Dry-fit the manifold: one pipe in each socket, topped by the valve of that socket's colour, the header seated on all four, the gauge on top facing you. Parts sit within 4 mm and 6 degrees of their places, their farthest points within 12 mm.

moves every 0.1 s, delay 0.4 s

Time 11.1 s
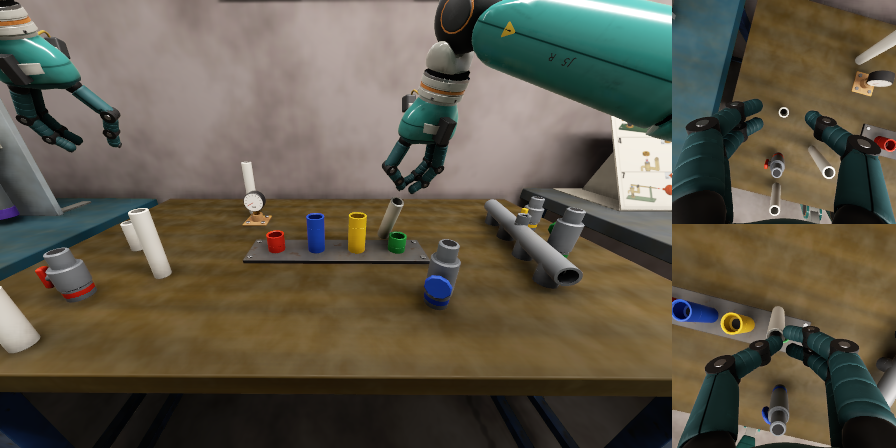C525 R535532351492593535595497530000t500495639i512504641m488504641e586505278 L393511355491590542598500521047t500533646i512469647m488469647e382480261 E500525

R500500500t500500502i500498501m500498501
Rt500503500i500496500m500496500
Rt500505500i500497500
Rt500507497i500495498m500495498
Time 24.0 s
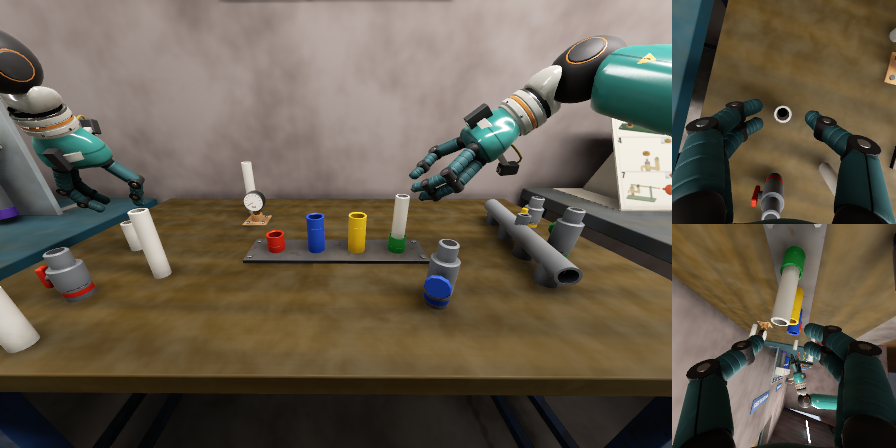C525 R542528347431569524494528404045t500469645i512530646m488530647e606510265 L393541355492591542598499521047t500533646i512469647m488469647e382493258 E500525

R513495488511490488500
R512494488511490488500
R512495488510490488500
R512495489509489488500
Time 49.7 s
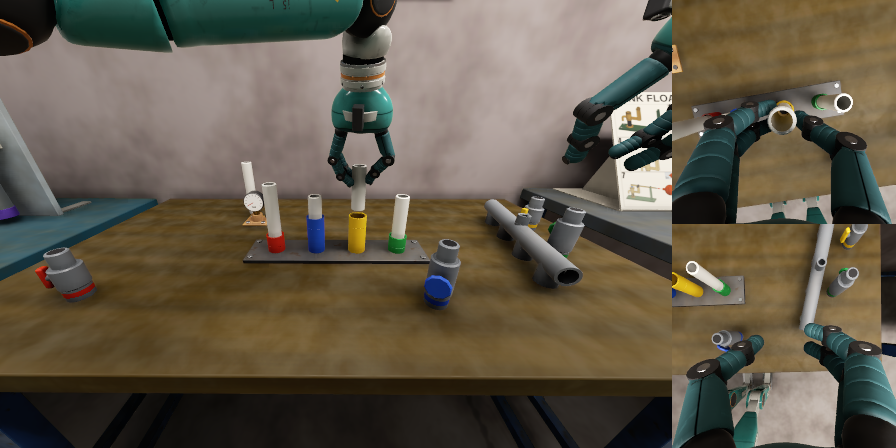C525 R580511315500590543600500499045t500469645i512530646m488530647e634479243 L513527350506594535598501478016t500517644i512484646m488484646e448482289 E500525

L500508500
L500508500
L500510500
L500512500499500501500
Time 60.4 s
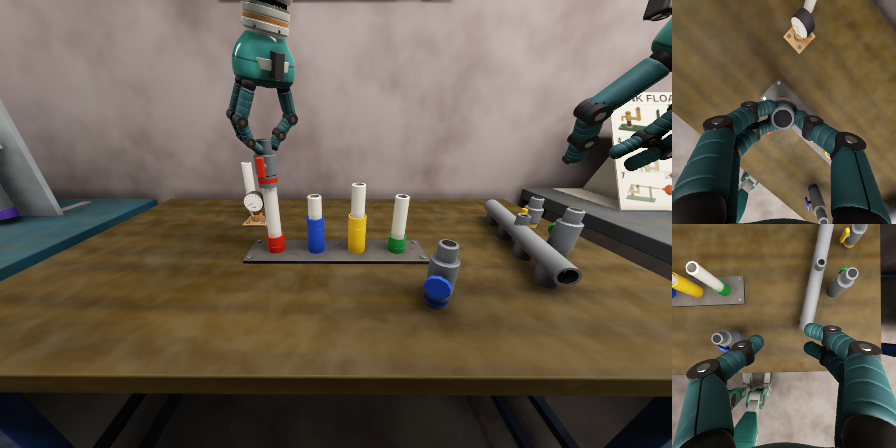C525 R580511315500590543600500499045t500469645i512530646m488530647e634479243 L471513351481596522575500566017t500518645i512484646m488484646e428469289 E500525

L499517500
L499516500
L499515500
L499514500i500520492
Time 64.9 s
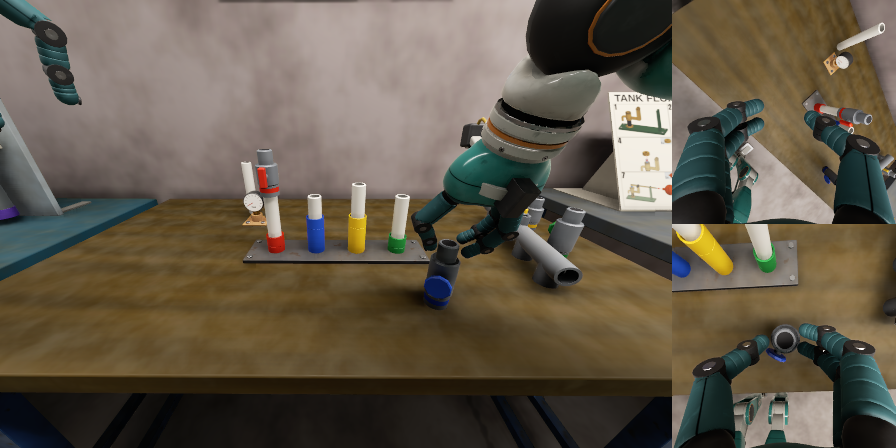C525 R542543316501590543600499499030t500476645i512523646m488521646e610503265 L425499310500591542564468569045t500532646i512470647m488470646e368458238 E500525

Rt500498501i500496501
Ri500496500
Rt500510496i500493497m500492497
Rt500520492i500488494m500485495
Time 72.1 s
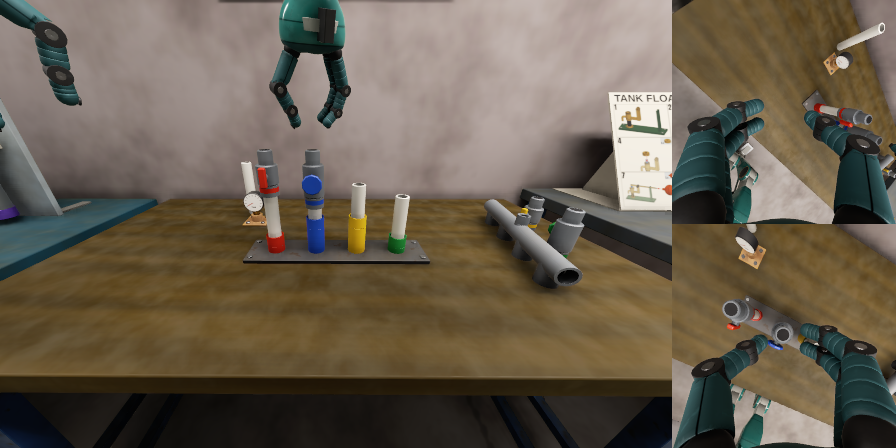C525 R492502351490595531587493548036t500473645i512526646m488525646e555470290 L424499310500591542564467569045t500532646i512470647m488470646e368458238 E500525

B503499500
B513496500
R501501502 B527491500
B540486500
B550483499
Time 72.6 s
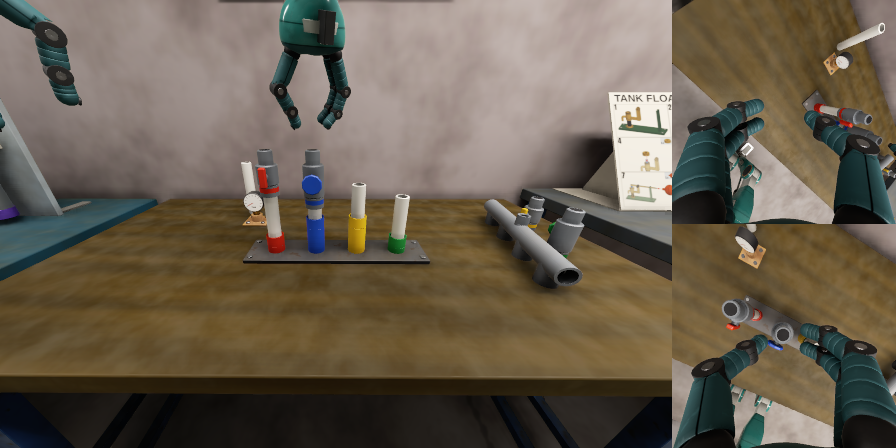C525 R492503351490595531587493548036t500473645i512526646m488525646e555470290 L424499310500591542564467569045t500532646i512470647m488470646e368458238 E500525

B556482499
B557482500
B553483500
B546485500
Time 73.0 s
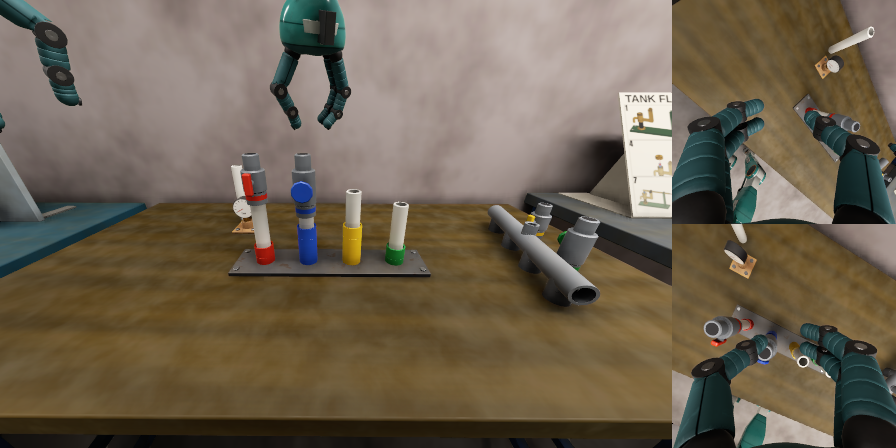C525 R492503351490595531587493548036t500473645i512526646m488525646e555470290 L424499310500591542564467569045t500532646i512470647m488470646e368458238 E500525

B536488500
B523492500
B509497500
hold
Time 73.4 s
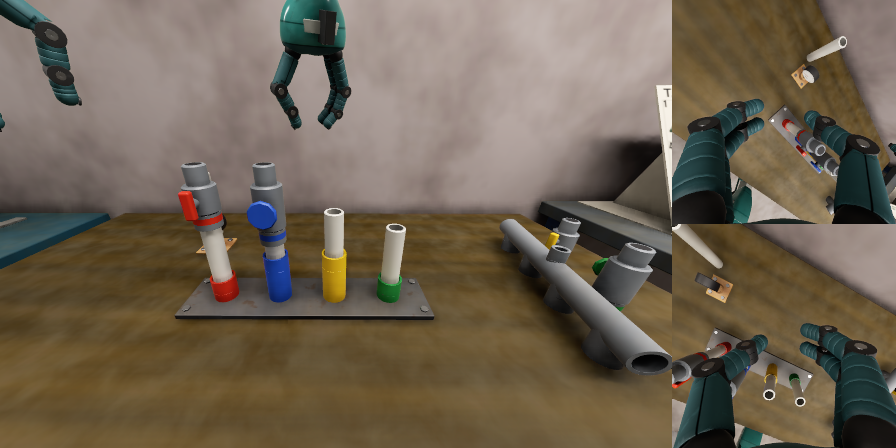C525 R492503351490595531587493548036t500473645i512526646m488525646e555470289 L424499310500591542564468570045t500532646i512470647m488470646e368458237 E500525

hold
R513502493499497498500t500496500i500504500m500505500 B501500500
R529507489498494495500
R541510485497492493500
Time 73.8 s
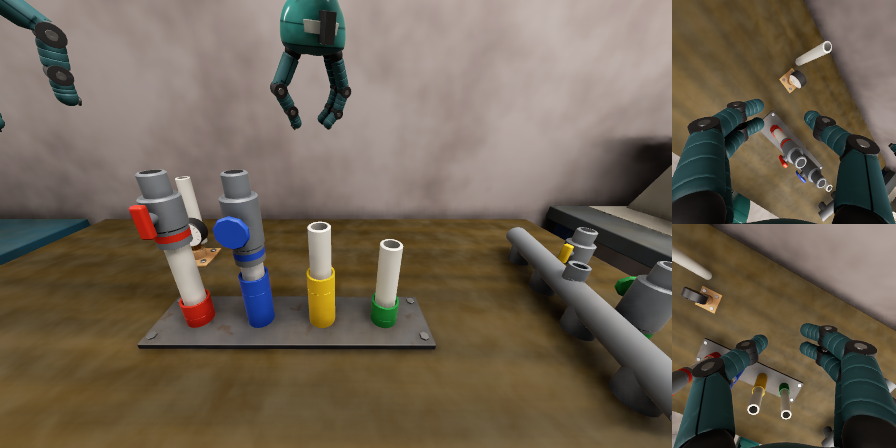C525 R492503351490595531587493548036t500473645i512526646m488525646e555470289 L424499310500591542564468570045t500532646i512470647m488470646e368458238 E500525

R545510480496490492500
R546508476496489492500
R547509477496489492500e543499492
R548511479495490492500e543494490
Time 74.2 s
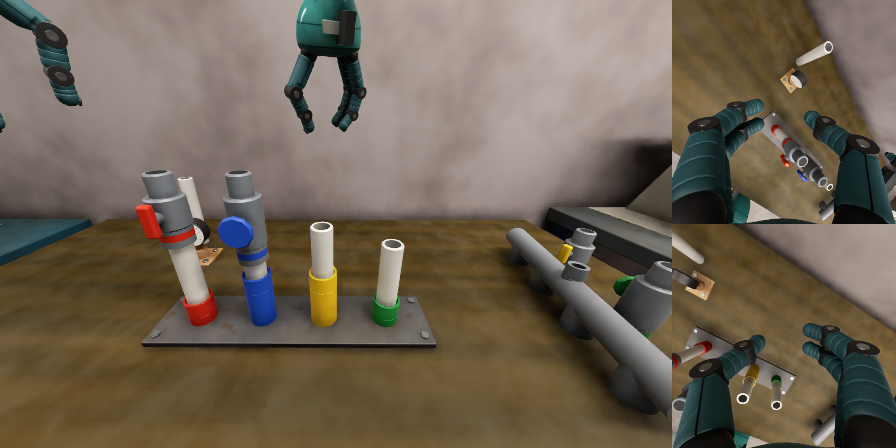C525 R503505347494596528583489555043t500470645i512529646m488530646e565472289 L424499310500591542564468570045t500532646i512470647m488470646e368458238 E500525

R548511479495490492500e542489487
R547511478495489492500e540492486
R547508478495489492500
R547511478493489492500
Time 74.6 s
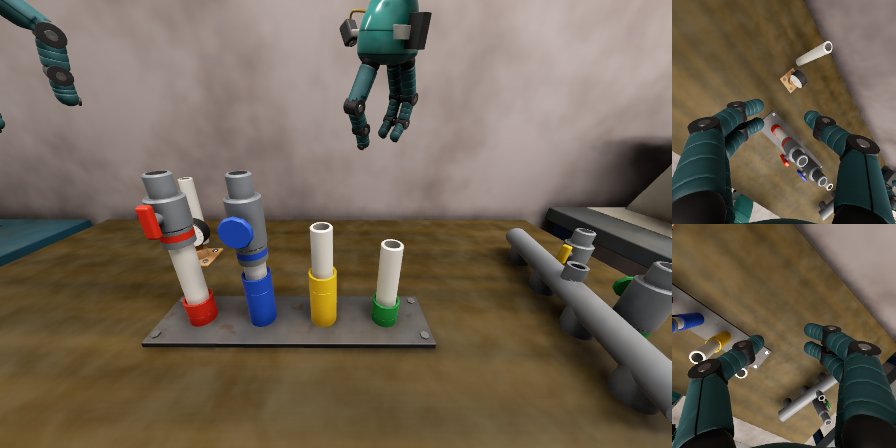C525 R524509337501597522571483568044t500469645i512530646m488530646e584472286 L424499310500591542564467569045t500532646i512470647m488470646e368458238 E500525

R548509478494489493500
R547510478494490493500
R547510478494490493500
R547510479493489494500
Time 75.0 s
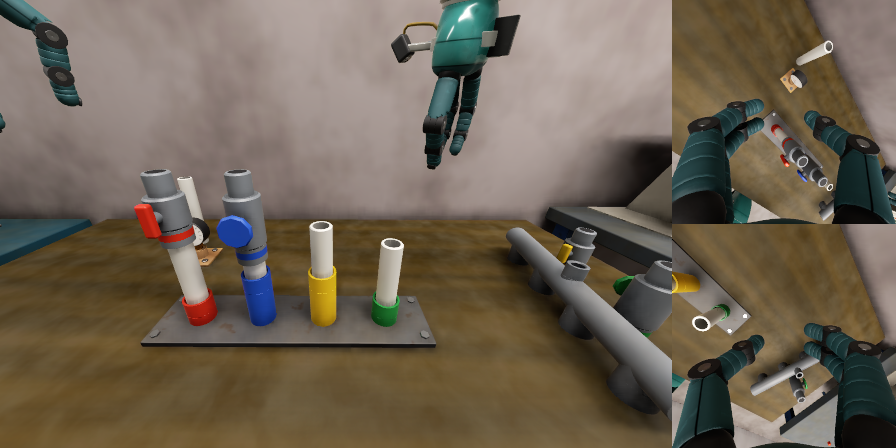C525 R544513327510598516556481580044t500469645i512530646m488530646e601470279 L424498310500591542564467569045t500532646i512470647m488470646e368458238 E500525

R547510479493489494500
R547510479493490494500
R547510478493490494500
R546511479493490494500
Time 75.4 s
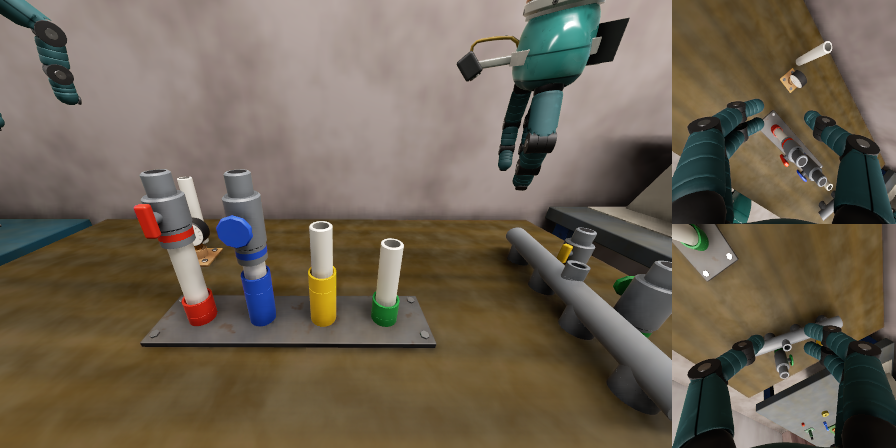C525 R565517318517598509541484590044t500469645i512530646m488530646e616469269 L424498310500591542564467569045t500532646i512470647m488470646e368458238 E500525

R546513479493489494500
R541517481493490495500
R532520485493492496500
R518519492495495497500
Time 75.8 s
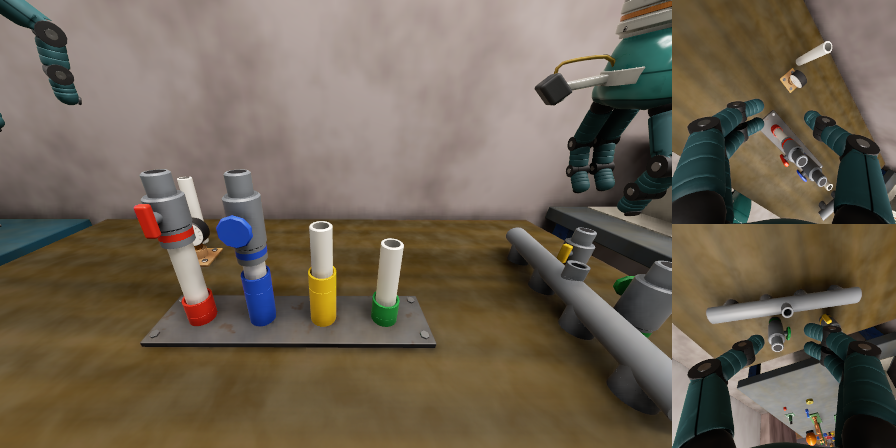C525 R586522308525597503525491596044t500469645i512530646m488530646e627467256 L424498310500591542564467569045t500532646i512470647m488470646e368458238 E500525

R506515498498497498500
R500509500
hold
R500500500
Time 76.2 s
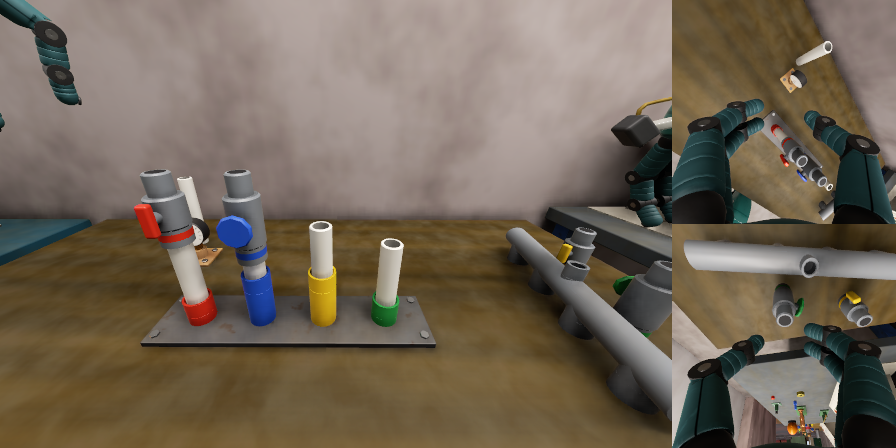C525 R600530302531595497513499599044t500469645i512530646m488530646e632467248 L424498310500591542564468569045t500532646i512470647m488470646e368458238 E500525

hold
hold
hold
hold
R500499500
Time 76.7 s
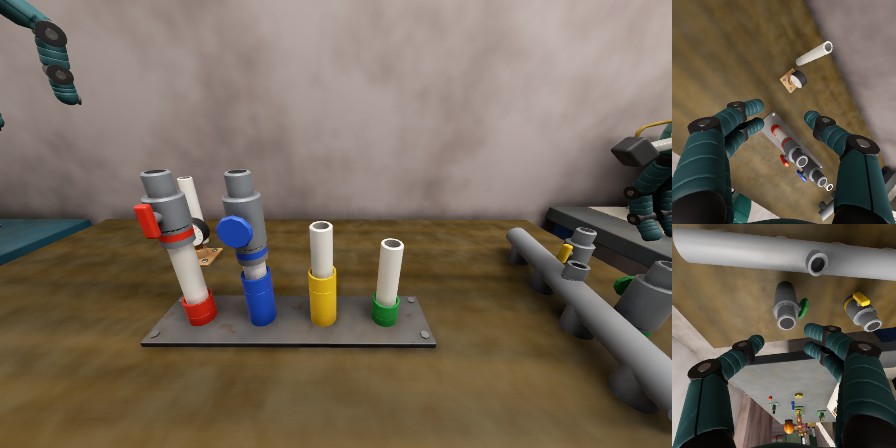C525 R600532301531595497512499599044t500469645i512530646m488530646e632468248 L424498310500591542564468569045t500532646i512470647m488470646e368458238 E500525

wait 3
R501508502t500504500i500496500m500496500
R502515503
R501520502t500504500i500496500m500496500
R500521501t500504500i500496500m500496500
R500518500t500504500i500496500m500496500
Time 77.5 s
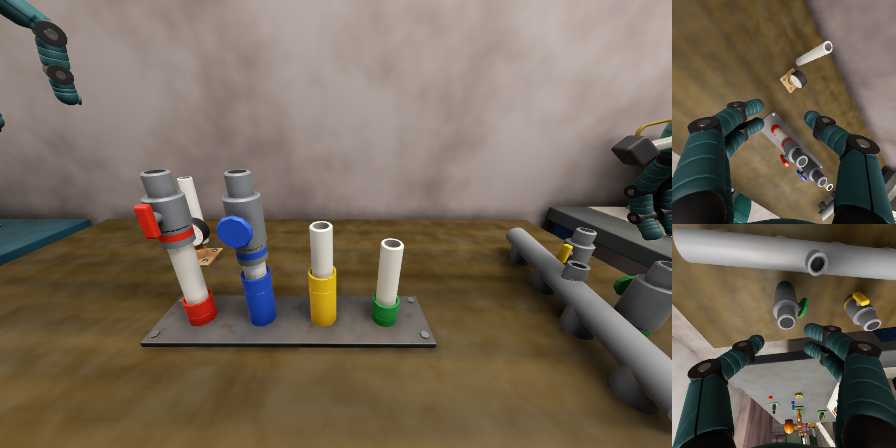C525 R600532302531595497512499599044t500469645i512530646m488530646e632468248 L424498310500591542564468569045t500532646i512470647m488470646e368458238 E500525

R500513500t500504500i500496500m500496500
Rt500504500i500496500m500496500
R500502500t500504500i500496500m500496500
Rt500504500i500496500m500496500
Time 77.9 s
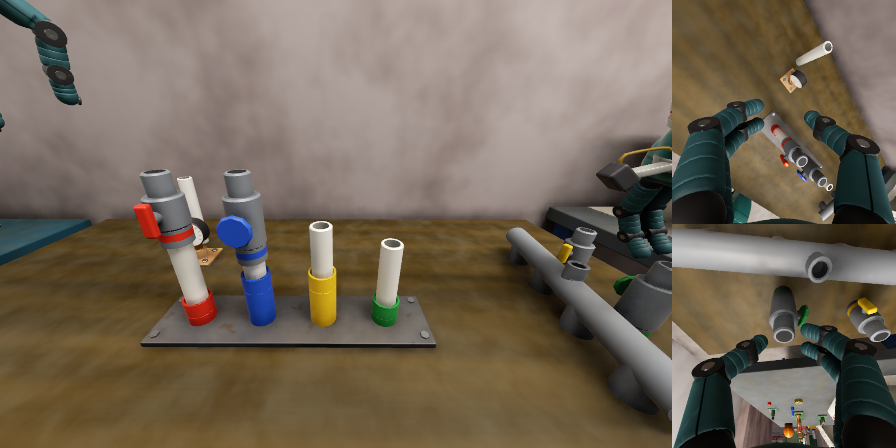C525 R601541302531595497512499599034t500474645i512525646m488525646e631472249 L424499310500591542564468569045t500532646i512470647m488470646e368458238 E500525

Rt500504500i500496500m500496500
Rt500504500i500496500m500496500
Rt500499500i500501500m500496500
Rt500504498i500497499m500497499
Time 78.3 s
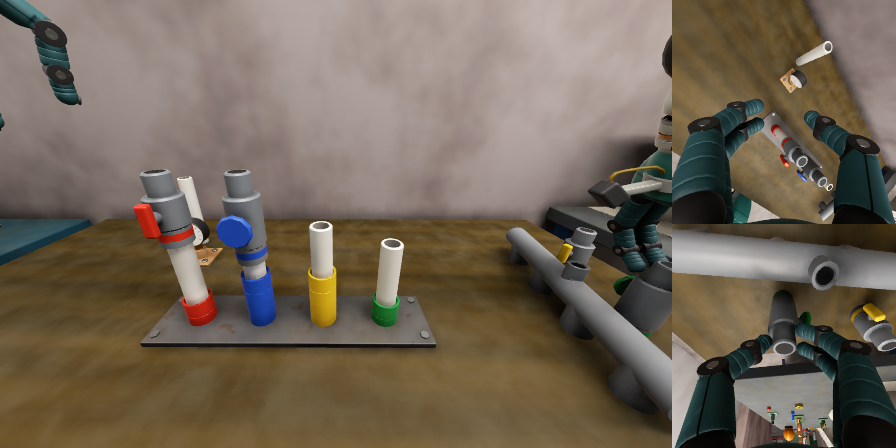C525 R601543303531595497512499599024t500479645i512520646m488521646e631473249 L424498310500591542564468569045t500532646i512470647m488470646e368458238 E500525

Rt500515494i500489496m500490496
Rt500525488i500481493m500483493
Rt500519492i500485495m500487495
R500498500499501500500m500486495
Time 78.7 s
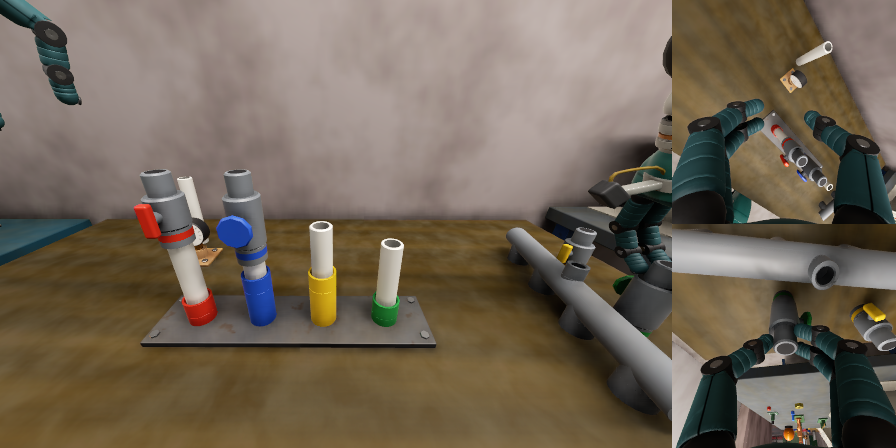C525 R601543303531595497512499599021t500480645i512519646m488518647e631473249 L424499310500591542564468569045t500532646i512470647m488470646e368458238 E500525

R500490500499505500500t500518492i500484494
R500480501500510500500t500519492m500485494
R499474502500514500500
R497474502500517500500t500521490i500482493m500483493
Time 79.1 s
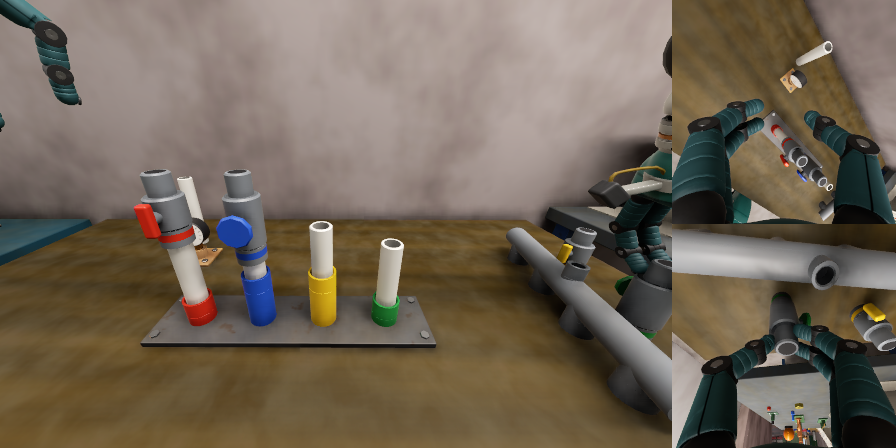C525 R601543302531595496512500599017t500483644i512518646m488517646e631473250 L424499310500591542564468569045t500532646i512470647m488470646e368458238 E500525

R495476501501518501500t500523489i500480492m500481492
R494476501503518502500t500525487i500479491m500480491
R493476502504518503500
R491478502504518504500
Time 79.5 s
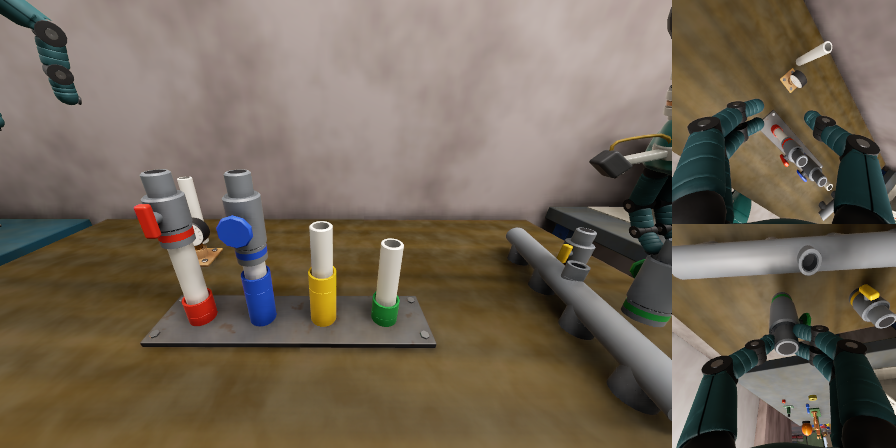C525 R600533303530595490531500595017t500483644i512518646m488517646e630470251 L424498310500591542564468569045t500532646i512470647m488470646e368458238 E500525

R487481502504518504500
R484483503503518504500
R482486503502517504500e495495507
R481488503501518504500e494495508
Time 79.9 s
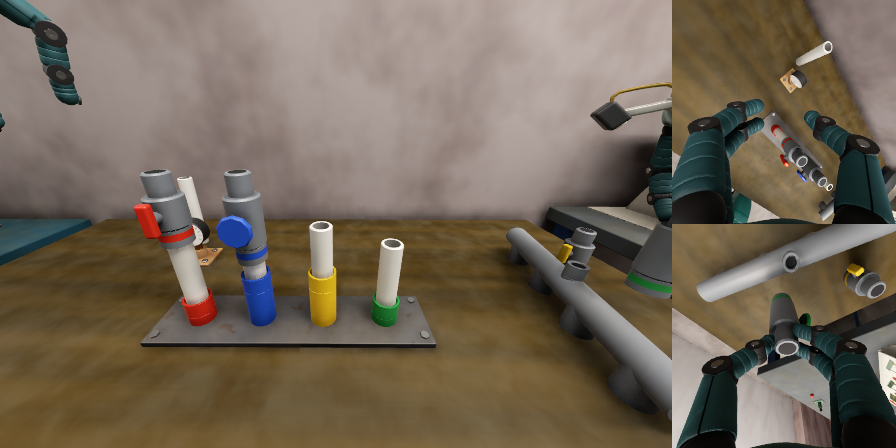C525 R597523303522597488556497583017t500484644i512517646m488517646e630467251 L424498310500591542564468569045t500532646i512470647m488470646e368458238 E500525

R480490503500518503500
R479491503500518503500
R478493502499518503500
R478493502499518503500e492496510
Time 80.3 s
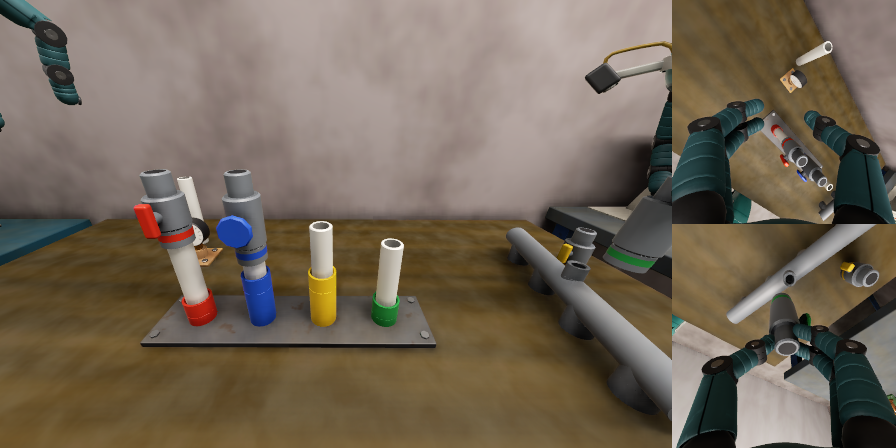C525 R589517304513598487576498565017t500484644i512517646m488517646e628465254 L424499310500591542564468569045t500532646i512470647m488470646e368458238 E500525

R478494502498518502500e492491509
R478493502497519502500
R478494501497519501500
R478495501497518501500
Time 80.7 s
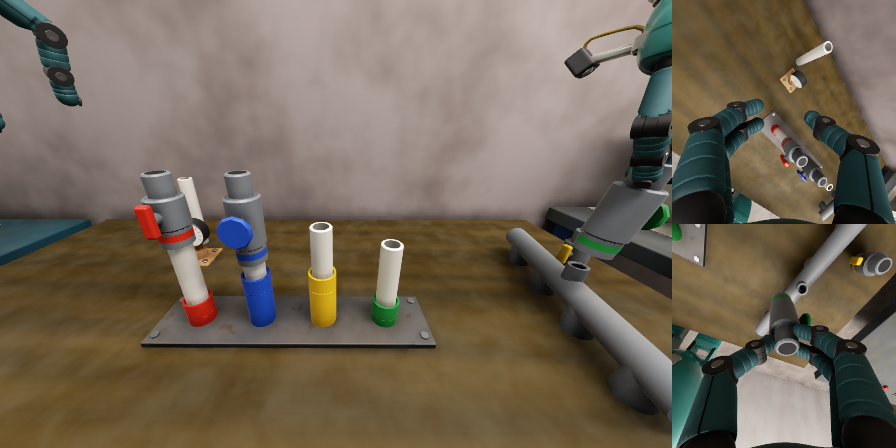C525 R579513305505598483591502542017t500484644i512517646m488517646e625465259 L424499310500591542564468570045t500532646i512470647m488470646e368458238 E500525

R477495501497518501500
R477495502496518500500
R476495502496518499500
R476495501496518499500
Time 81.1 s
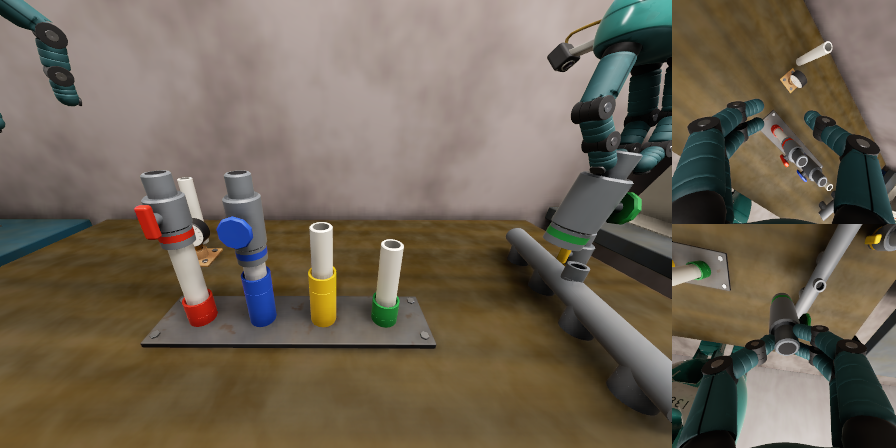C525 R569511306498598479599505515017t500484644i512517646m488517646e621464263 L424499310500591542564468569045t500532646i512470647m488470646e368458238 E500525

R476495501496518498500
R475495501496518497500
R475496501496518497500
R475495501496518497500
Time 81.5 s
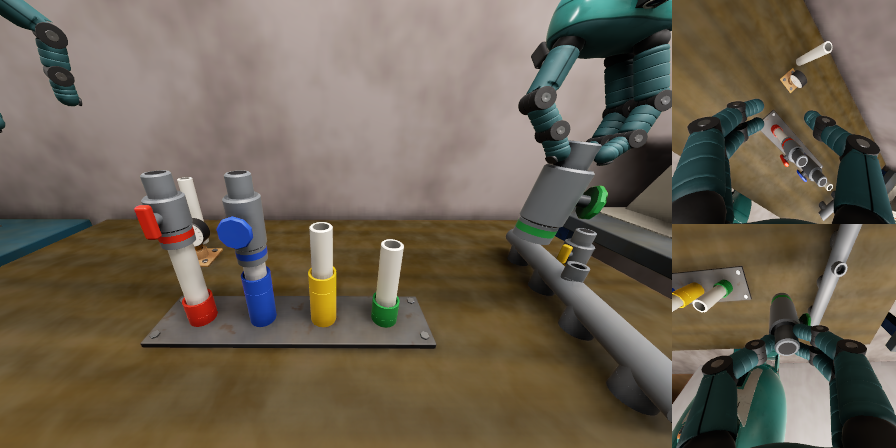C525 R559509306492596475599505488017t500484644i512517646m488517646e615464268 L424499310500591542564468569045t500532646i512470647m488470646e368458238 E500525

R475496501497518497500
R475496501498518498500t500524488i500478490
R476496500499518499500
R476495500500519499500
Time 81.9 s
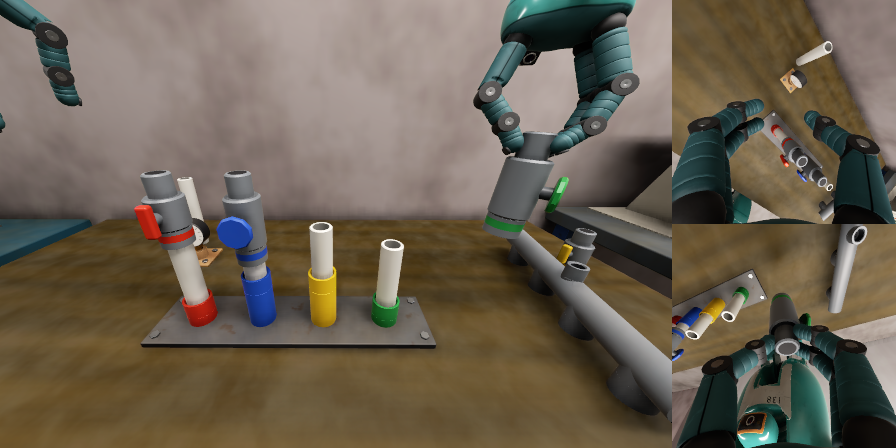C525 R548507307489595471592499461017t500484644i512517646m488517646e609463274 L424499310500591542564468569045t500532646i512470647m488470646e368458238 E500525

R476496500501519499500
R476497500501518500500
R476498500500518500500e492494504
R475499500500519500500
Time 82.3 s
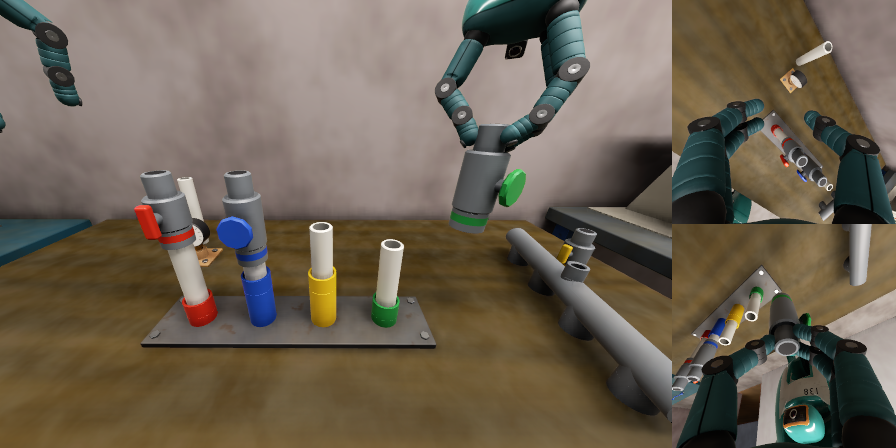C525 R537505307484595473578496438017t500484644i512517646m488517646e604462277 L424499310500591542564468569045t500532646i512470647m488470646e368458238 E500525

R476502500500519499500
R479506500500518499500
R486510500501514500500
R494512500501509500500
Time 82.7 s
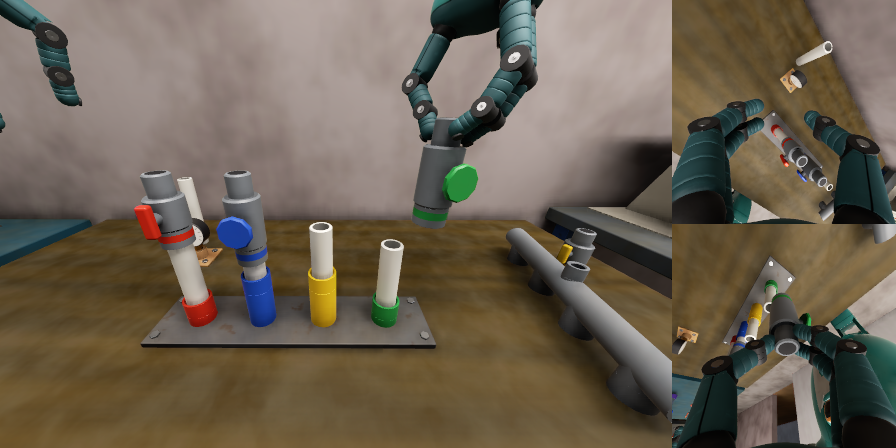C525 R526504307478595479558496418017t500484644i512517646m488517646e601460279 L424499310500591542564468569045t500532646i512470647m488470646e368458238 E500525

R499508500500505500500
hold
hold
R499504500500498499500
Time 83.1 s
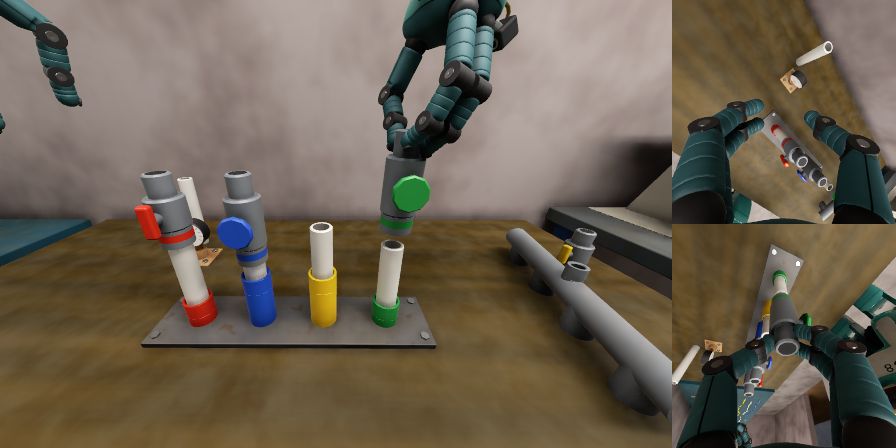C525 R520508308475596485539496408017t500484644i512517646m488517646e599461280 L424499310500591542564468569045t500532646i512470647m488470646e368458238 E500525

R498508500500497497500
R499509500
R500507500
R500508500
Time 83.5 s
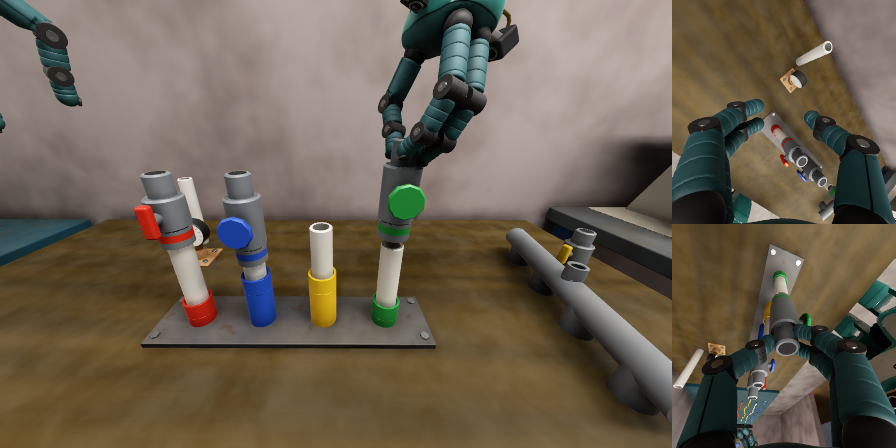C525 R519509308476596485539496408017t500484644i512517646m488517646e599462280 L424499310500591542564467569045t500532646i512470647m488470646e368458238 E500525

R500508500
R500509500
R500510500
R500511500
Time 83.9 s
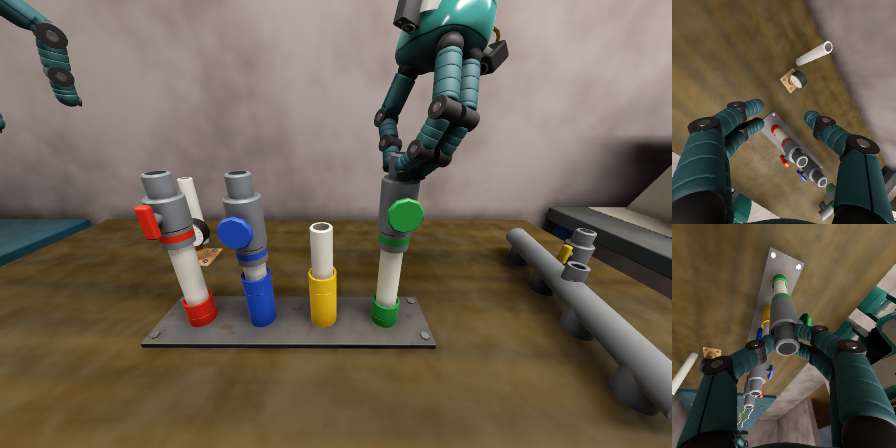C525 R519513308478596485540495408017t500484644i512517646m488517646e598463281 L424499310500591542564468569045t500532646i512470647m488470646e368458238 E500525

R500512500
R500512500
R500513500
R500513500
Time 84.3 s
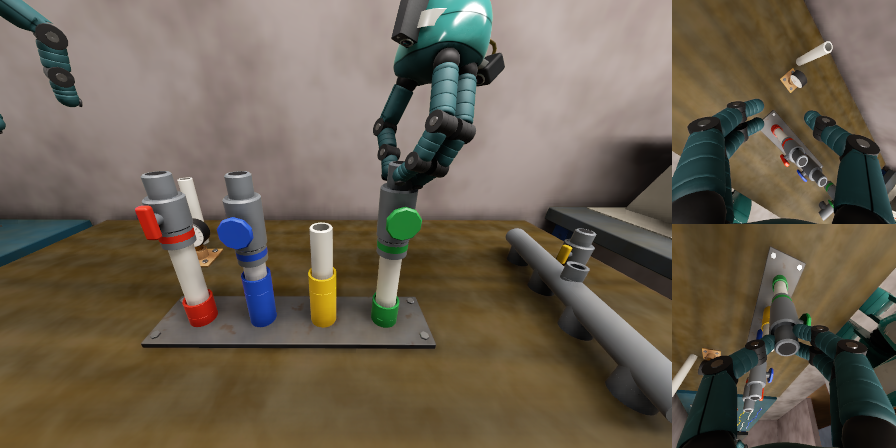C525 R519515308478596485540495408017t500484644i512517646m488517646e598464281 L424499310500591542564468569045t500532646i512470647m488470646e368458238 E500525

R501514500t500525487i500479492
hold
R501514500
hold
